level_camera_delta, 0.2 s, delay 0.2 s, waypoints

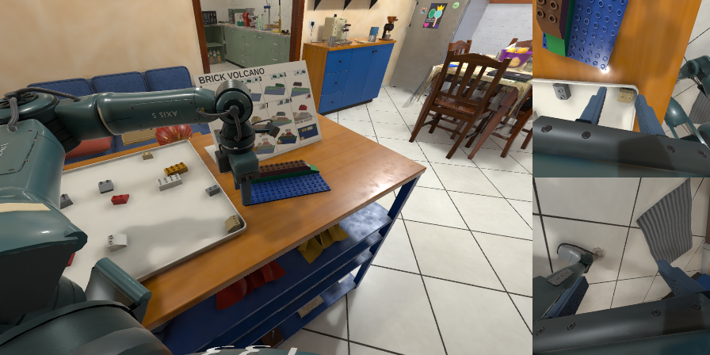R 281 812 -277, -22 90 -37, 21 -33 -92, 110. L -55 342 374, 0 100 1, 39 1 -92, 46. Base. Head 30 39. Camera 1293, 0 63 78, 100 0 0

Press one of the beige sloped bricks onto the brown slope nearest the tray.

R500500500 L476525473499499501500 B500500500 E496500
